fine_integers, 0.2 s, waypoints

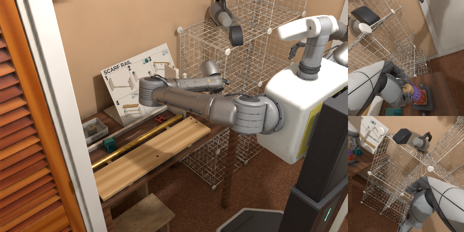R 355 -510 240, 0 0 -100, 100 0 0, 104, tips 9 -10 133, 25 112 135, 7 113 135, -11 113 131. L 534 -94 118, 1 2 -100, -49 87 1, 19, tips 16 -34 134, 26 -70 135, 7 -68 134, -11 -64 132. Base. Camera -407 933 1107, 61 -49 -63, -63 -77 -1
35549,-51050,24045,-22198,-22194,10,10370,876,-998,13307,2490,11226,13492,653,11268,13534,-1139,11309,13134,53352,-9402,11812,-7930,30237,271,1926,1585,-3380,13355,2586,-7021,13547,657,-6832,13427,-1119,-6448,13158,0,0,0

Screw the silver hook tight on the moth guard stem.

35565,-51175,23995,-22205,-22197,4,10370,877,-993,13309,2491,11221,13493,655,11266,13535,-1140,11305,13136,53507,-9529,11812,2463,31301,124,498,1587,-4741,12957,2352,-5961,13240,656,-6437,13326,-1120,-6522,13160,-19,-61,3
